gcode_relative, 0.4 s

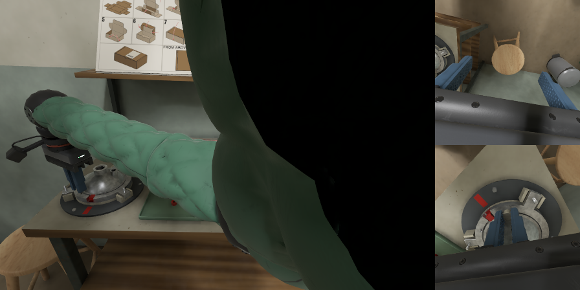R 682 140 54, 0 0 -100, 41 91 0, 13. L 571 439 296, 0 0 -100, 0 100 0, 110. Base. Camera 256 -224 401, 90 -1 -44, 1 -100 3

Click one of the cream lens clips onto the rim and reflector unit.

T1 G91 G1 X0.5 Y-0.3 Z-9.0 A0.0 B0.0 C0.0 S0.0
